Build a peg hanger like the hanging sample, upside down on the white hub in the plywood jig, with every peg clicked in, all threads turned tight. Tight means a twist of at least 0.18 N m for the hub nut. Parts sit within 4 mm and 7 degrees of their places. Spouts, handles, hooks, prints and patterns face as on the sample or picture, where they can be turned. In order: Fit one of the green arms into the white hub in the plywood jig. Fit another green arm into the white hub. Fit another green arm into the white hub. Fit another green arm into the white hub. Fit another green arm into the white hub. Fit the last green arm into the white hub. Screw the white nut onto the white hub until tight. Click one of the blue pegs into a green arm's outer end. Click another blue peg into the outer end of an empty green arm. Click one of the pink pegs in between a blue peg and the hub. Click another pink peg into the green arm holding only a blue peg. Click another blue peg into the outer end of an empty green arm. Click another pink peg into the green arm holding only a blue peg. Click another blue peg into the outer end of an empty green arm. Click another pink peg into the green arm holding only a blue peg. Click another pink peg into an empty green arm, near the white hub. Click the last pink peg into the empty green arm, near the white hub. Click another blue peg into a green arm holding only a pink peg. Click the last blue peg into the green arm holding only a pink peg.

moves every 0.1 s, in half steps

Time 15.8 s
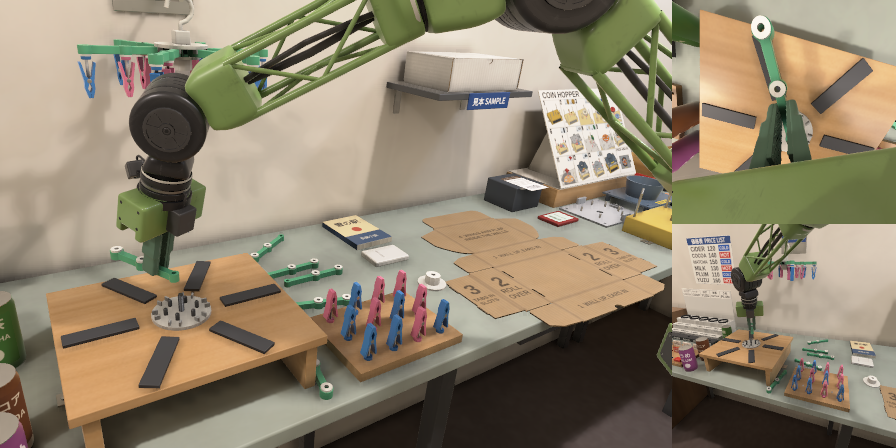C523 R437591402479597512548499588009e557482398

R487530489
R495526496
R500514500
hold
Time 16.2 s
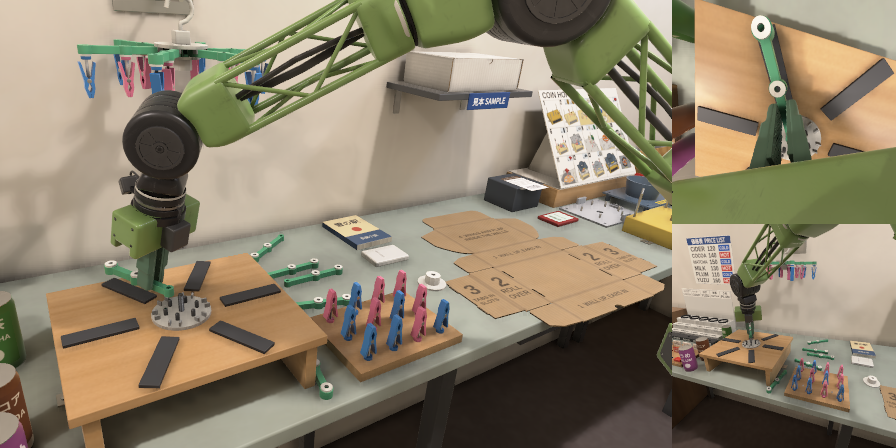C523 R436595401479597512548500588009e555485397

hold
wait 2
R500502500
R500508500500498500500
R500512500
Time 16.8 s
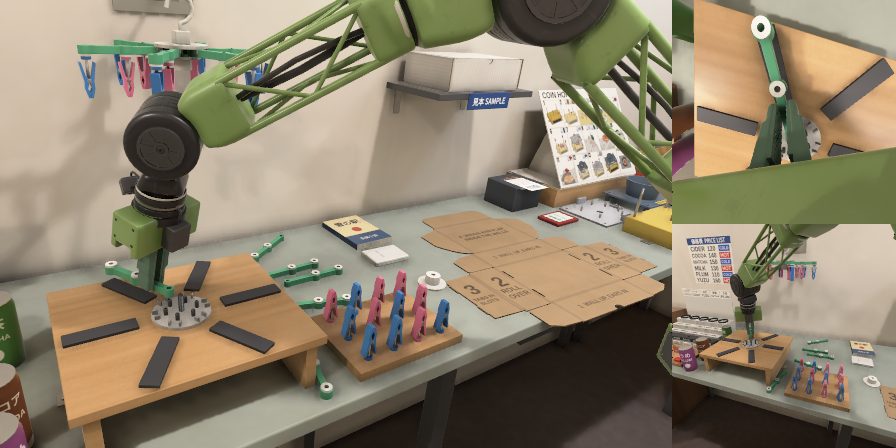C523 R436596401479597511547500588009e554485397

R500512500
R500510500
R500510500
R500510500
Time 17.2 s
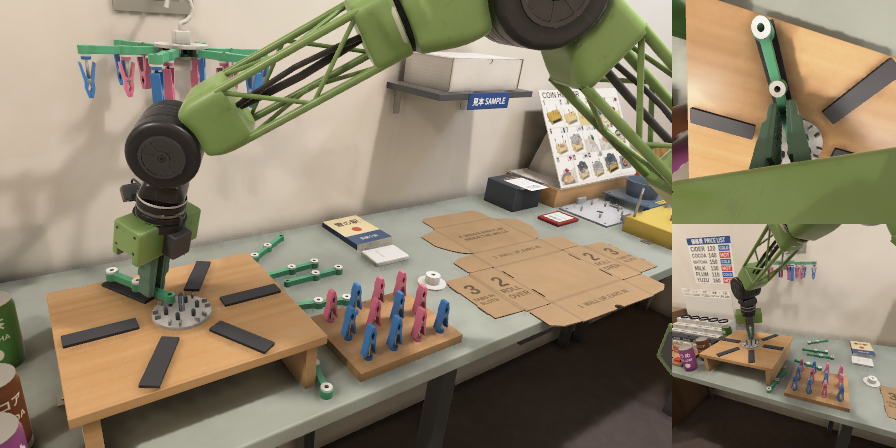C523 R436598401479597511547500588009e554486397

R500512500
R500508500
hold
hold
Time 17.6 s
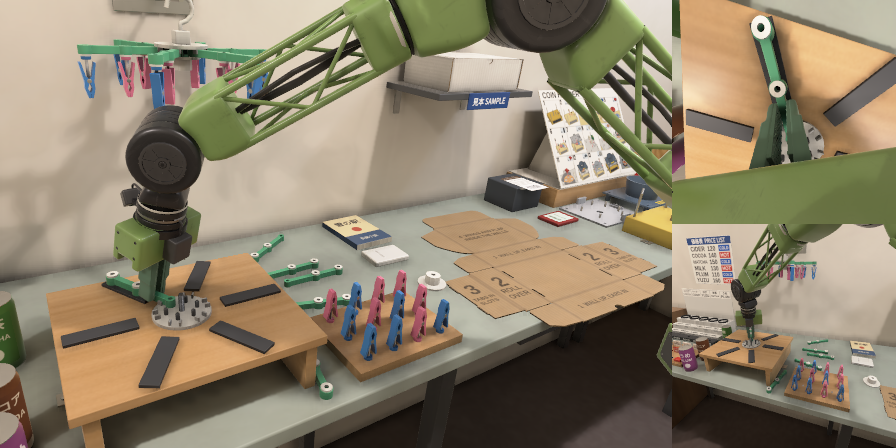C523 R436600401479597511547500588009e553487397

R503502503500504500500
R504502506500508500500
R504502506
hold
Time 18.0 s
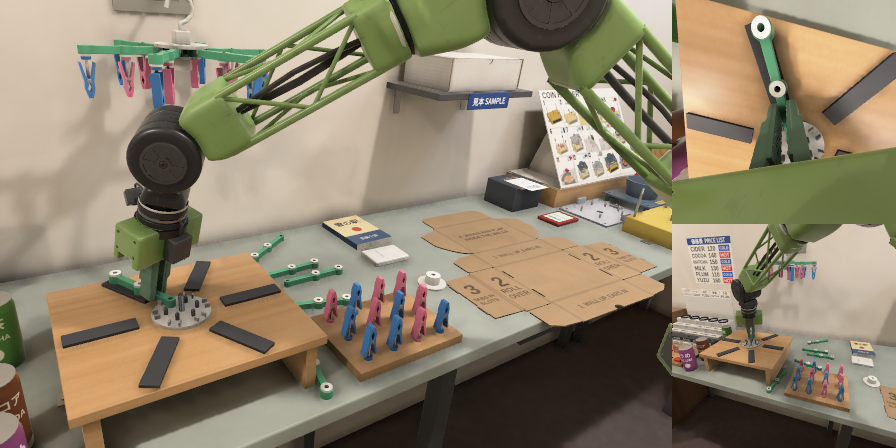C523 R437600402479597512550500586009e553487397

hold
R500500500500500500500
hold
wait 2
R500500500500500500511
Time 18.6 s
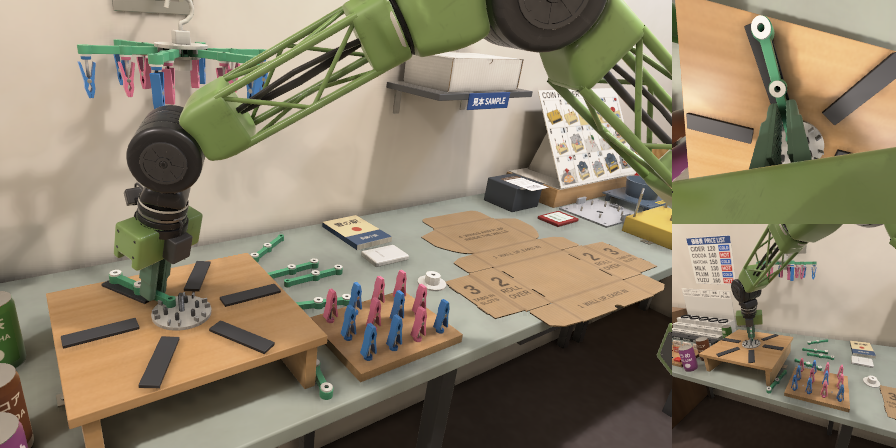C523 R437600402479597512550501586009e553487397

hold
hold
hold
hold
hold
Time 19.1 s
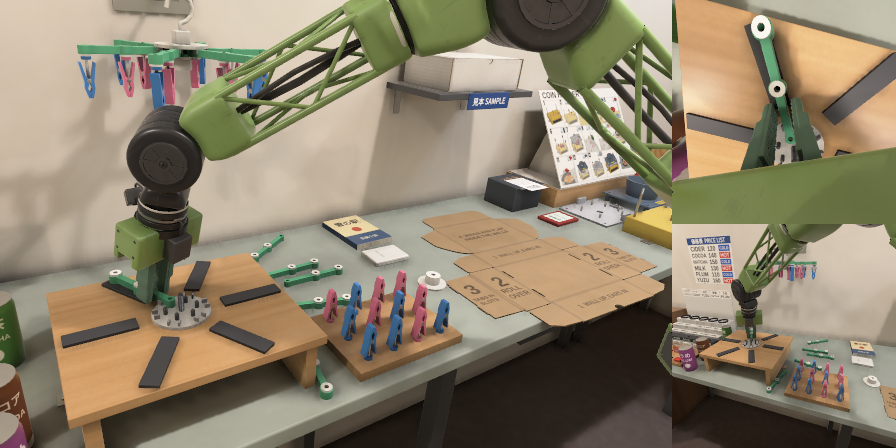C523 R437600402479597512550501586020e553487397

R501486503
R504472506
R518460514502496501500
R535462525504490501500
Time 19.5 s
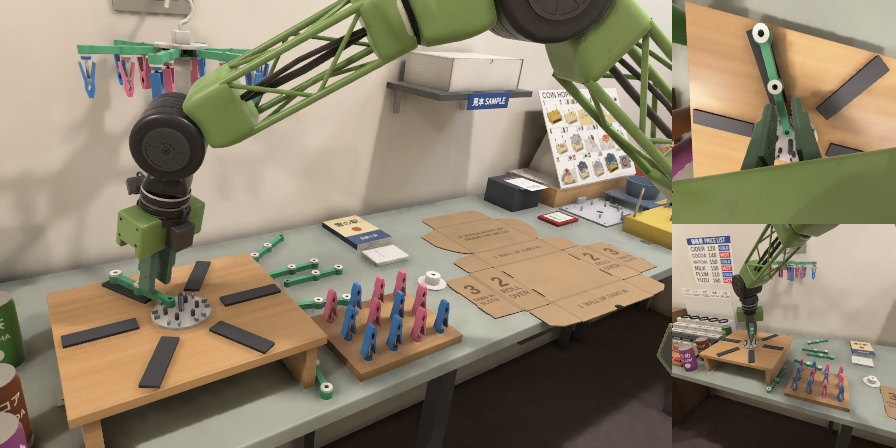C523 R438595403479597512549500587020e556483398

R564472545504484501500
R589488563505478504500
R604500574505472504500
R607508577504468501500
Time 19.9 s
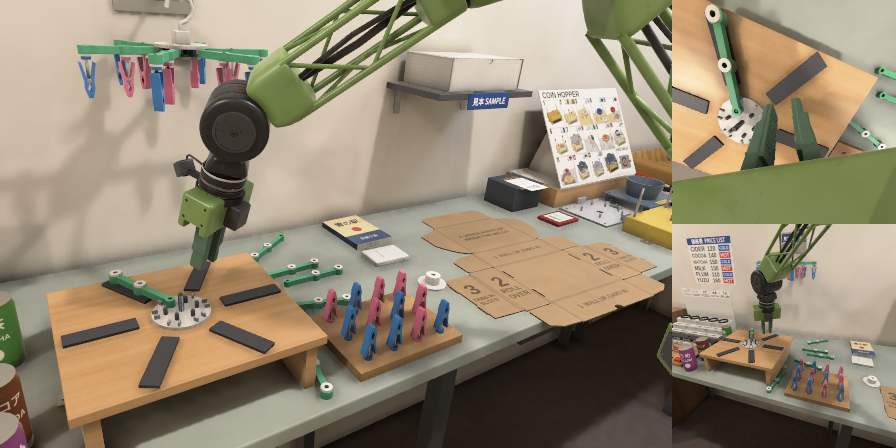C523 R456591415474596511535498594020e569469405

R593514580503464499500
R578514580500460494500
R561520580500458489500
R544526580499456487500
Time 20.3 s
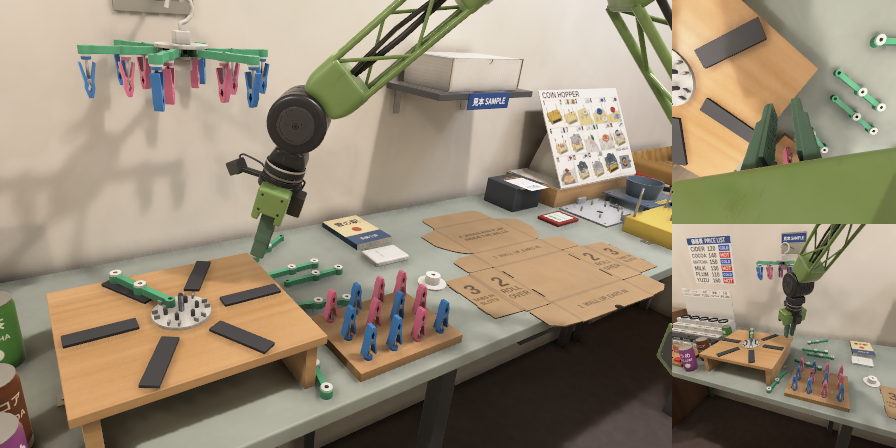C523 R473594433475597505506497600020e579461417

R532532577500456485500
R523538582501450481503
R516550595503440475500
R508562598506438474500
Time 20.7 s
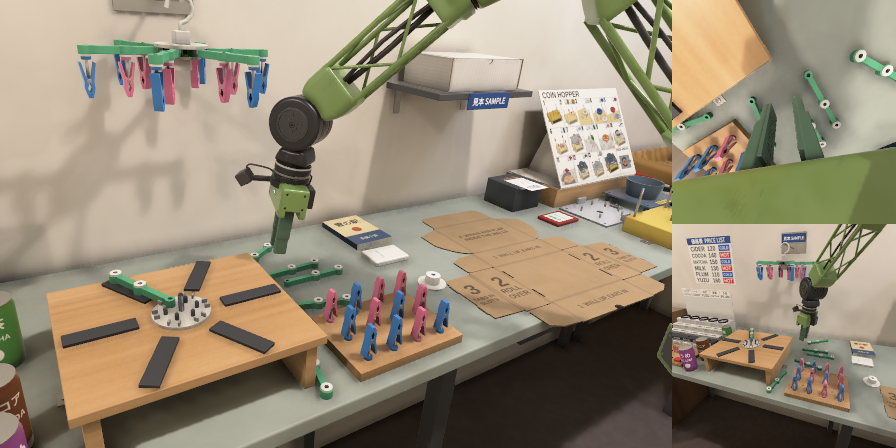C523 R479603451488599498468498595023e574468430

R504566581506448479500
R502558555506464485500
R498548527505482493500
R500532506
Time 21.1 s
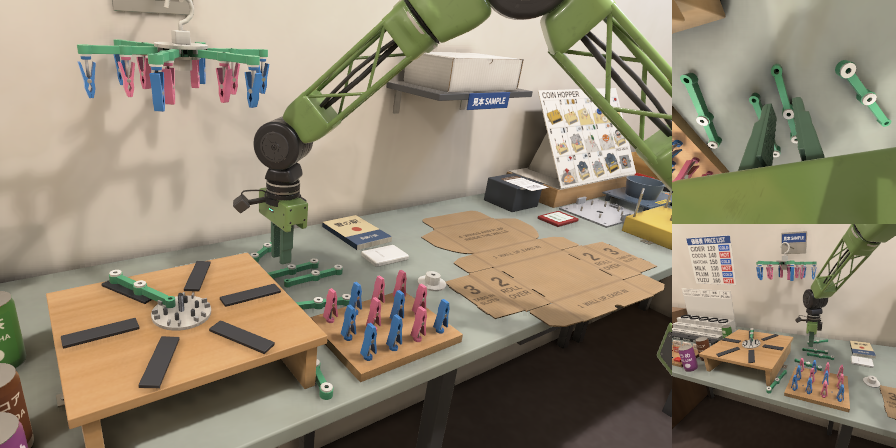C523 R479616464500600500443500582023e565479438

R500512500
R500504500
hold
hold
hold
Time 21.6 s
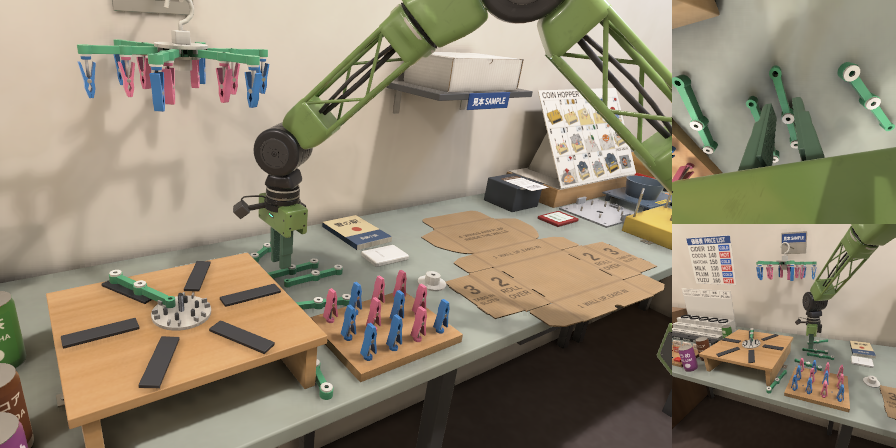C523 R479617464500600500443500582023e564480438

R501512498
R501526498
R500532500
R500528500
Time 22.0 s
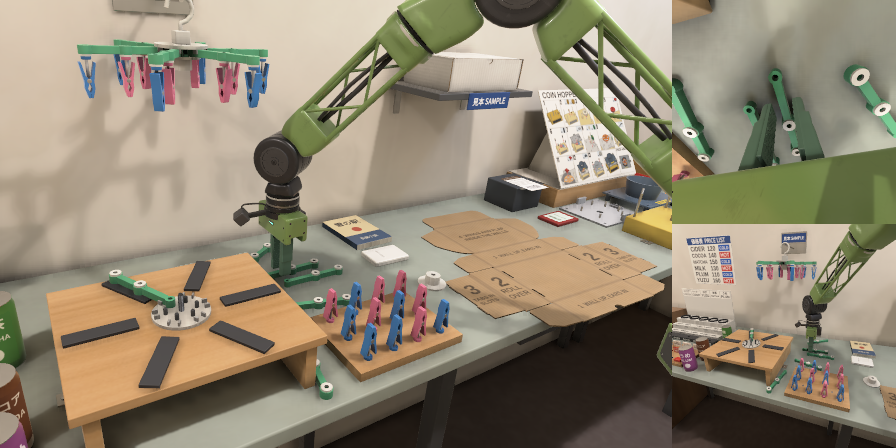C523 R479622463500600500443500582023e563482439

R500516500
hold
hold
R498500499500500500477
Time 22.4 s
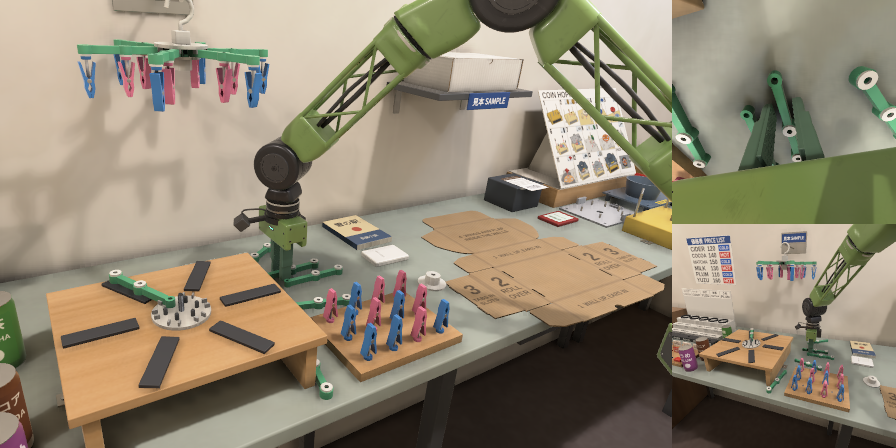C523 R479624463500600500443500582023e562483439

hold
R500500500
hold
hold
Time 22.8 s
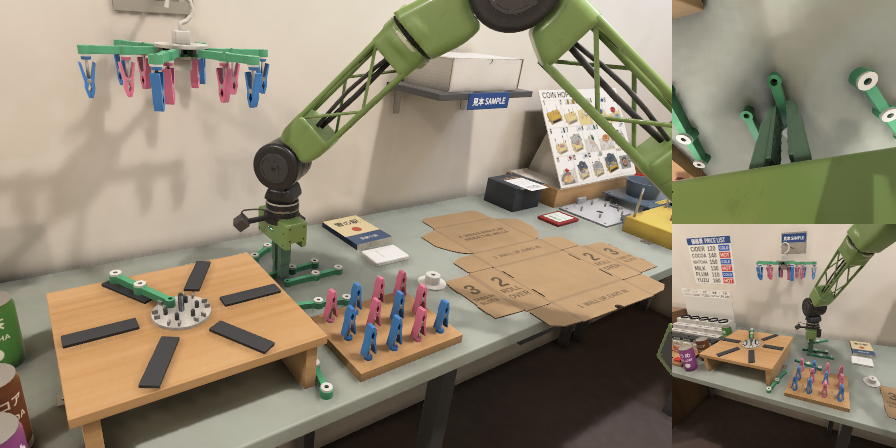C523 R479624463500600500443500582009e562483439

hold
hold
hold
R500486500
R501470496
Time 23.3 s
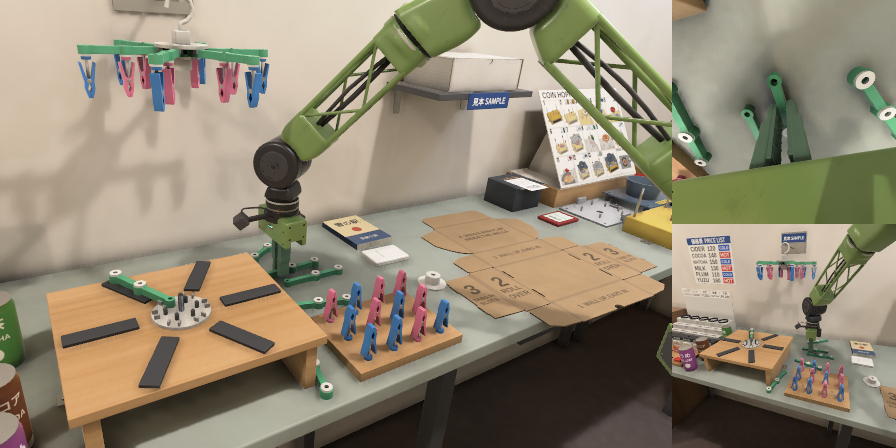C523 R479622463500600500443500582009e562483439

R509448478499502502500
R516432455499506504500
R524418430500508506500
R526418412501508509500
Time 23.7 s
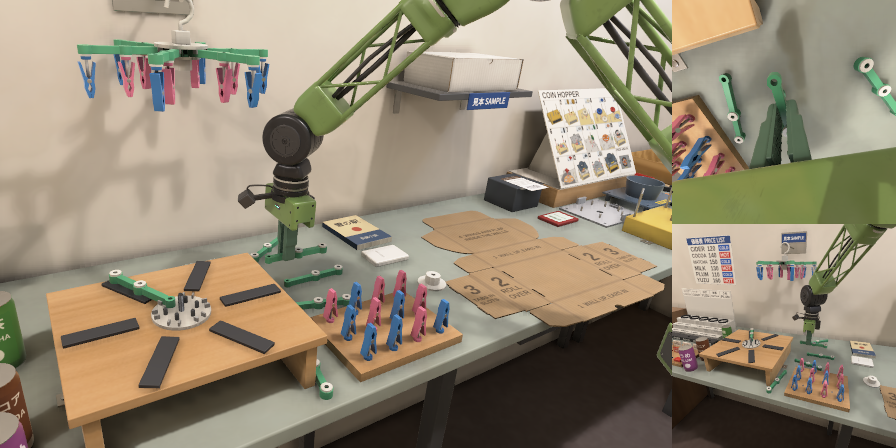C523 R483607452496600500447498585009e570472432

R520424396501508509500
R507434389500510506500
R489448382499510502500
R471460379500508500500
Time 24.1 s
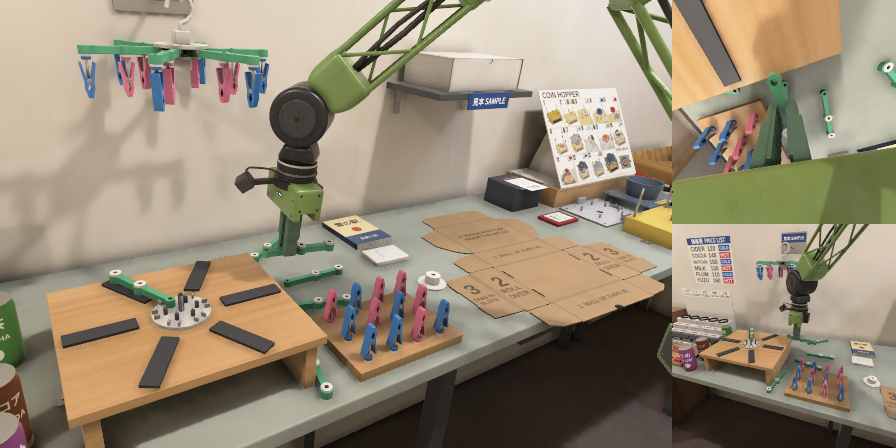C523 R483593427492600501453495588009e579461417

R449472385499504497500
R431478397498500493500
R425488412497498490500
R430498427497496490500
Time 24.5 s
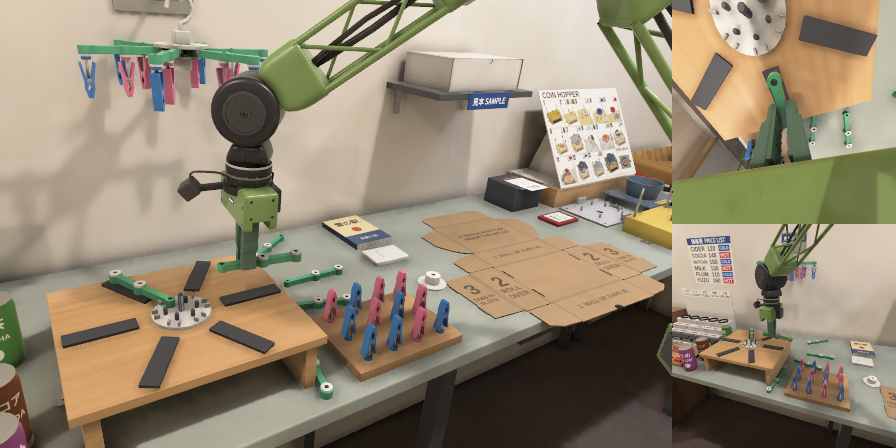C523 R469589406497600500453498588009e572466405

R451514450498498493500
R471528471500498496500
R487528489
R497524497
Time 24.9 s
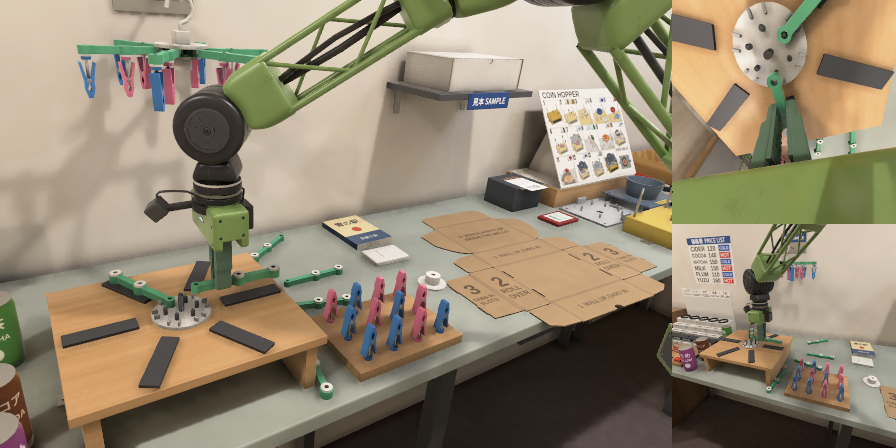C523 R463595401501600500452500587009e564474401

R500514500
hold
hold
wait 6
R500502500
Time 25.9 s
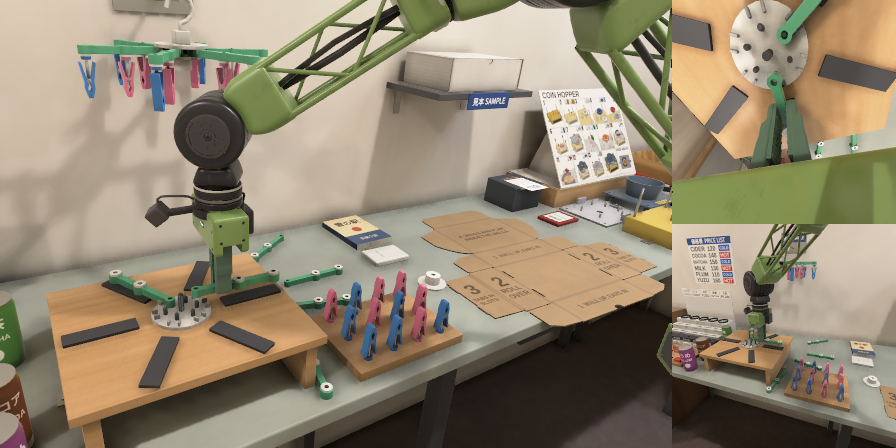C523 R463596401500600500452500587009e563475401

R500508500
R500512500
R500512500
R500510500
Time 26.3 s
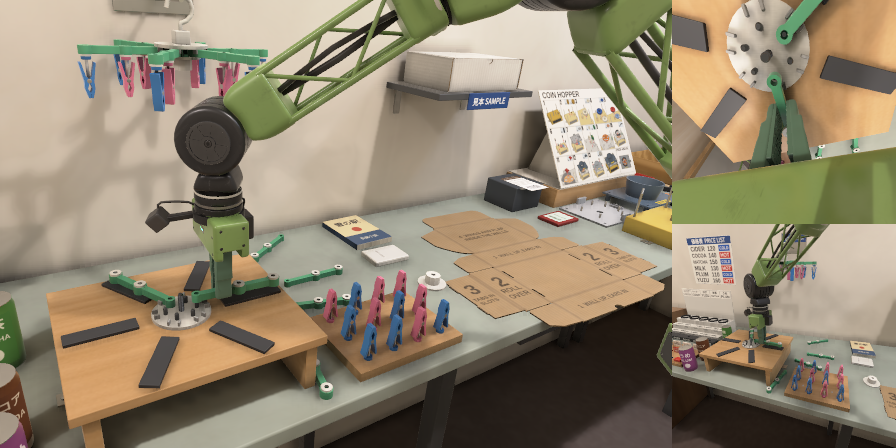C523 R463598401500600500452500587009e562476401

R500512500
R500512500
R501510498
R501506498
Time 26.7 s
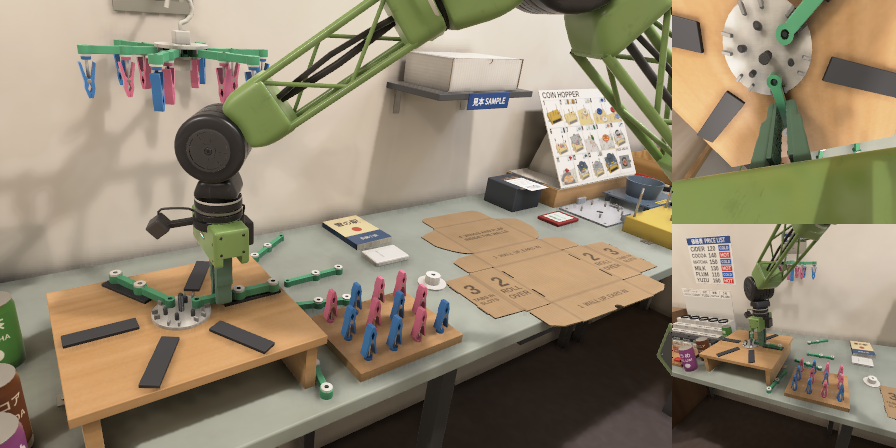C523 R463600401500600500452500587009e562477401

R501504498
R502502501500498500500
hold
R500500500
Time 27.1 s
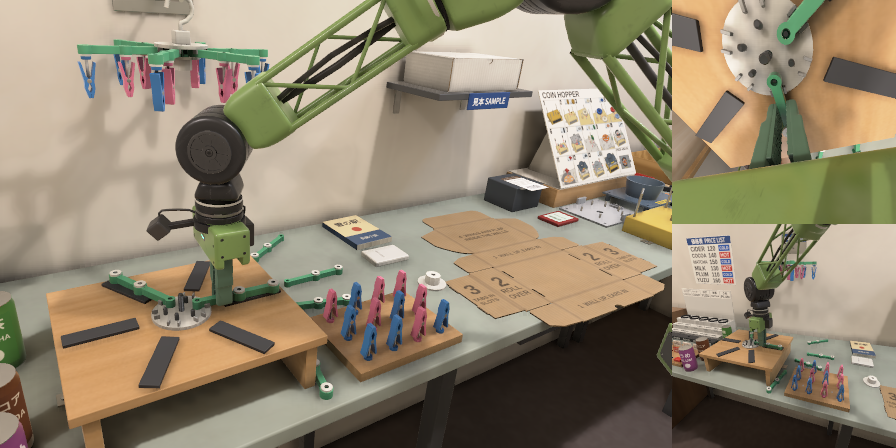C523 R463600401500600500451500587009e562477401

R501500498500500500511
hold
hold
hold
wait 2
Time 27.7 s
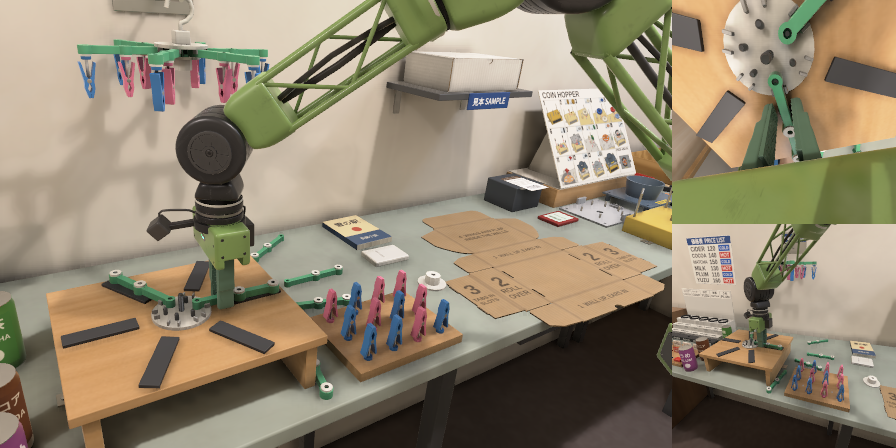C523 R463600401500600500451500587020e562477401

R500486500
R503470503
R515456512500502500500
R533456526500504500500
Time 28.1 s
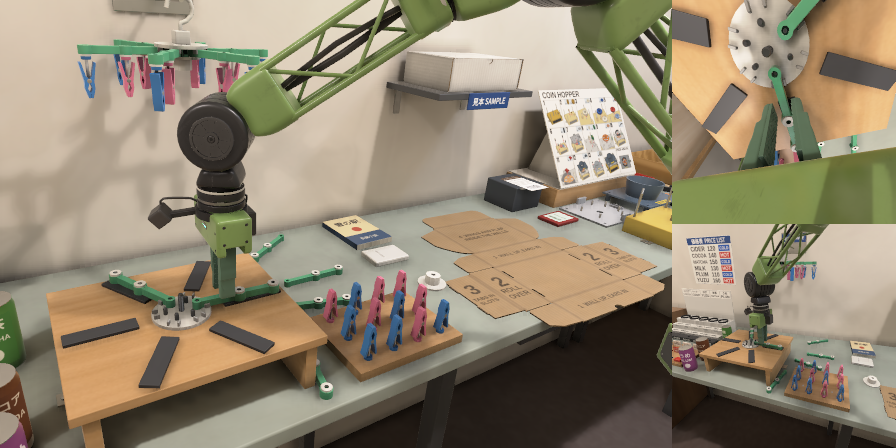C523 R464595402500600500451500587020e564474401

R562466550501504503500
R583484572501506503500
R589512585501510503500
R584540587499514502503
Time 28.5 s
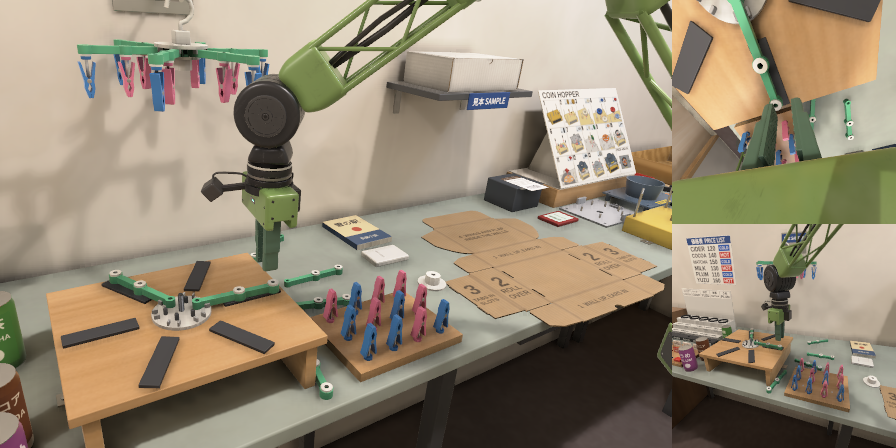C523 R480592415498600501456498590020e576463409

R567568587499518497500
R551584583500520496500
R531590562500516496500
R521576540499510497500
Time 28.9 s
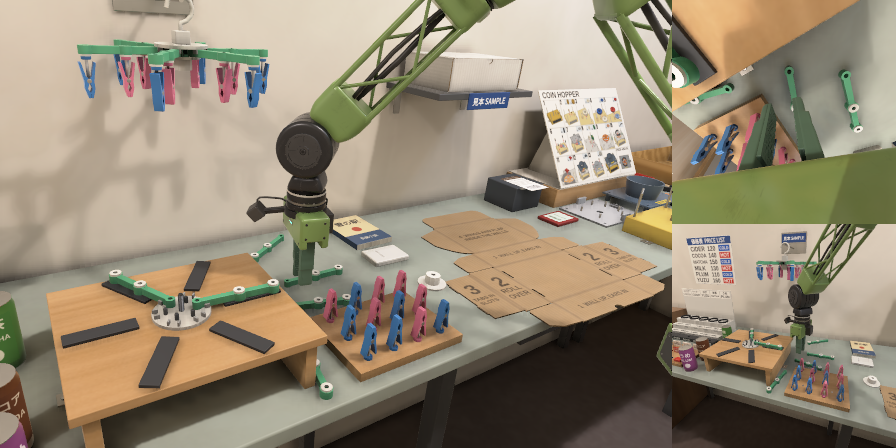C523 R492608432500600500468500595023e575465419

R507556520501506498500
R502536507
R500516500
hold
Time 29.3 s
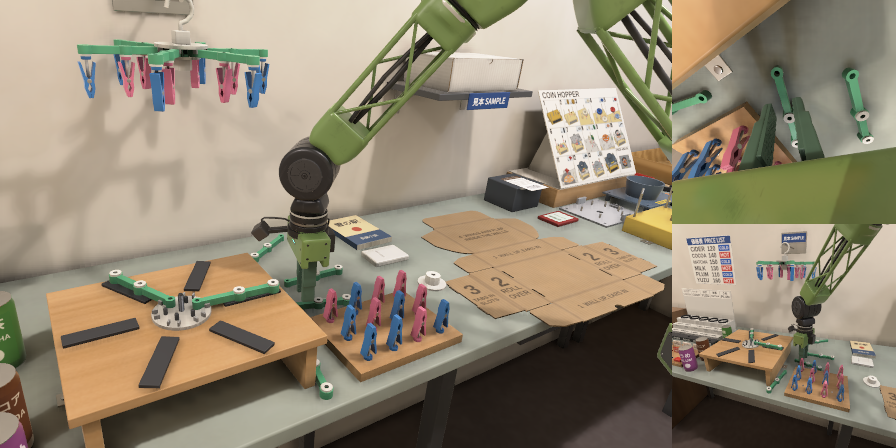C523 R493617435500600500470500596023e570469421

hold
hold
hold
R500512500
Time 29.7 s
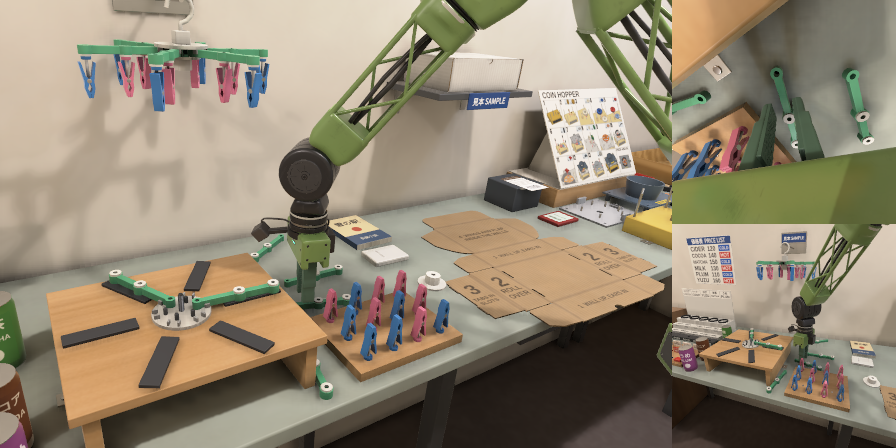C523 R493617435500600500470500595023e570469421

R499526502
R499532502
R499526502
R500516500
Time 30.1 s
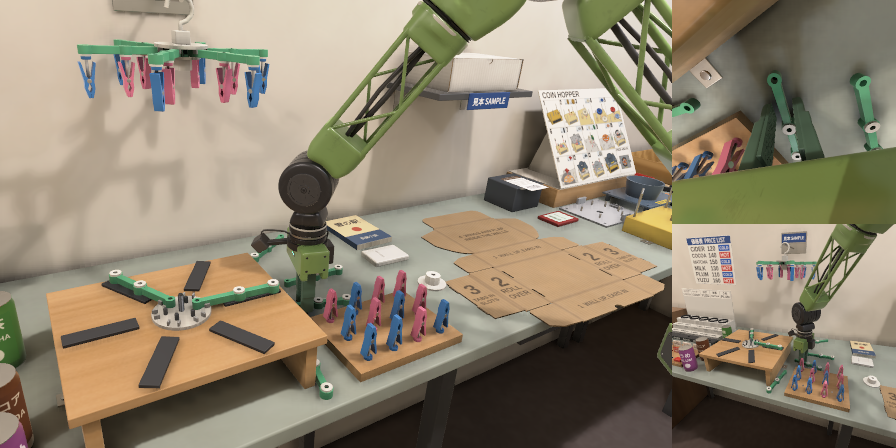C523 R493623435500600500470500595023e567472422

R500508500
hold
R500500500499500502477
hold
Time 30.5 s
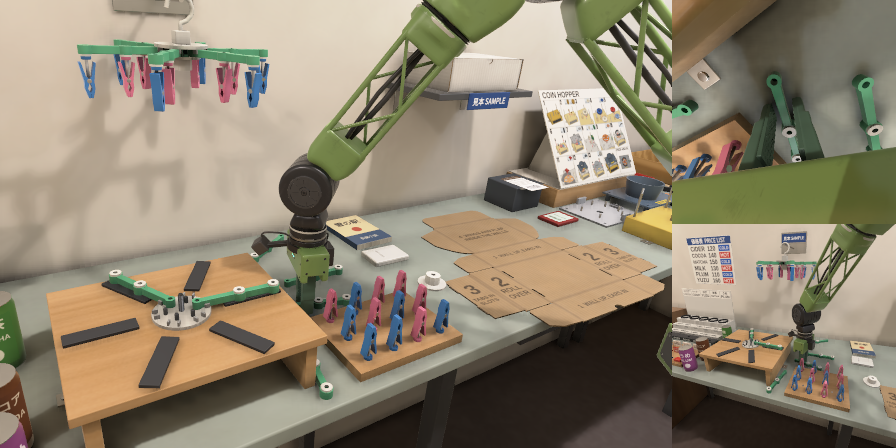C523 R493624435500600500470500595020e567473422

hold
hold
hold
hold
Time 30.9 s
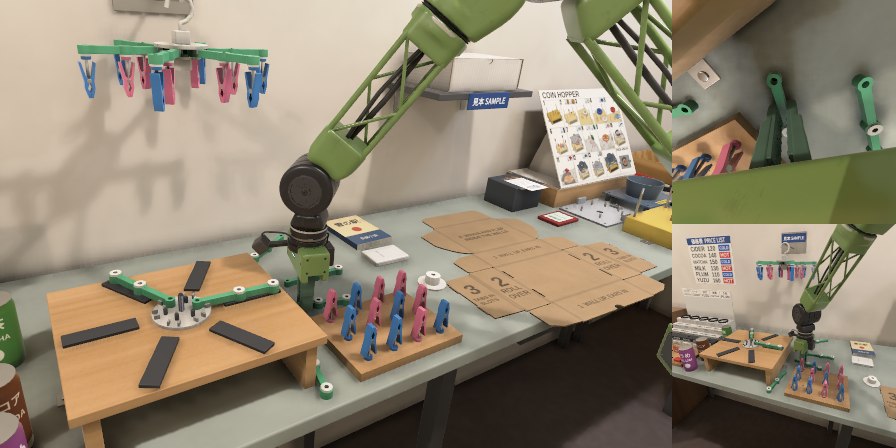C523 R493624435500600500470500595009e567473422

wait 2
R500488500
R500470500500502500500
R501442496500510500500
R499420491501518498500
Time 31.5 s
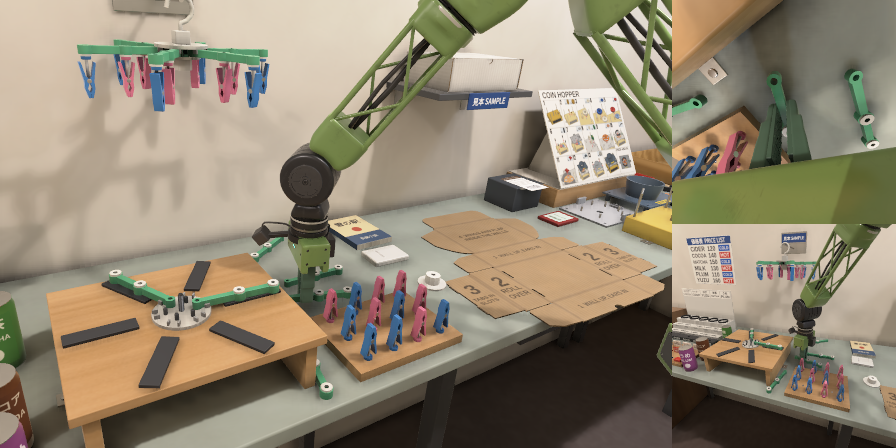C523 R493618435500600500473500596009e571469421

R495404479502536501500
R490404466502552501500
R478422448500562500500
R464442438499568502500
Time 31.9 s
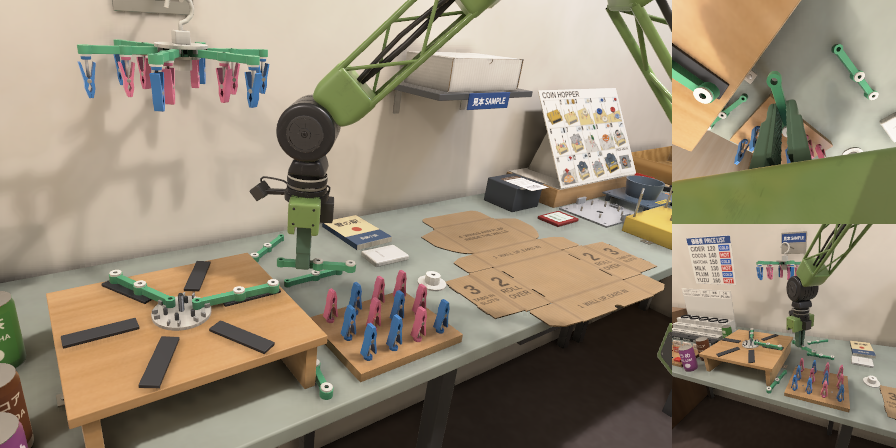C523 R491598428499600501508499600009e579461415

R454460432501570503500
R446468425502570501500
R437478421500570500500
R433484420498570499500
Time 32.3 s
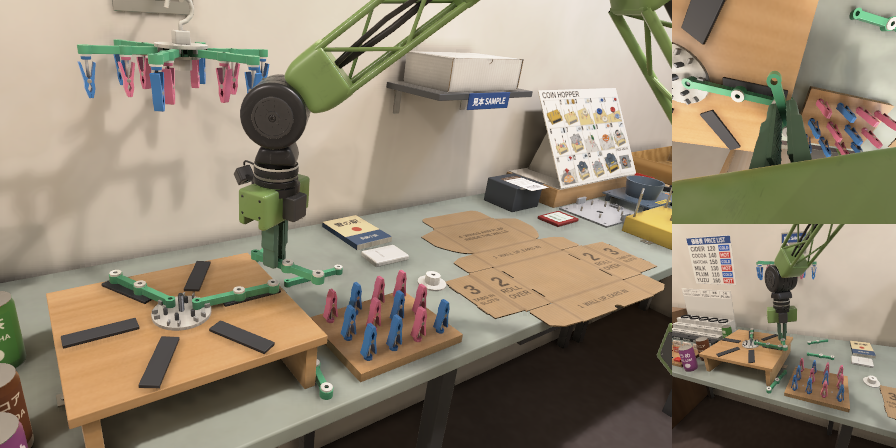C523 R479591412500600502557498582009e575463406

R434484418497572501500
R430490416499572502500
R428494416499572502500
R428498416497572501500
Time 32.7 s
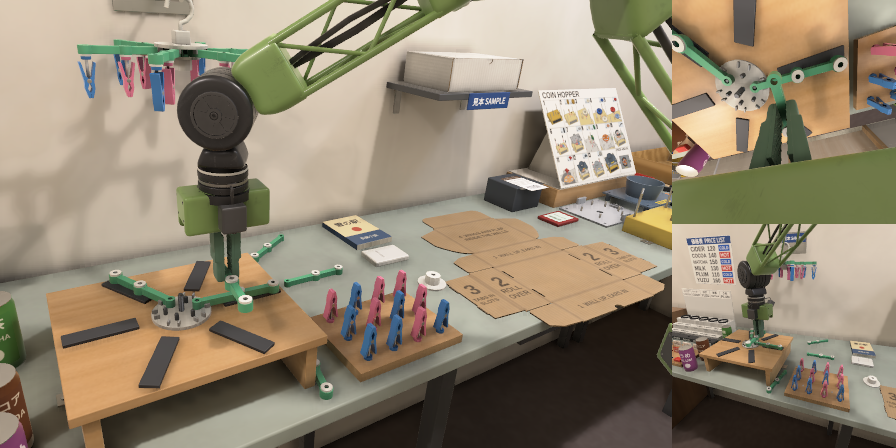C523 R464588394500600502591499541009e566472397

R430504421497568501500
R438514434497556501500
R458528455497536501500
R477534478499520502500
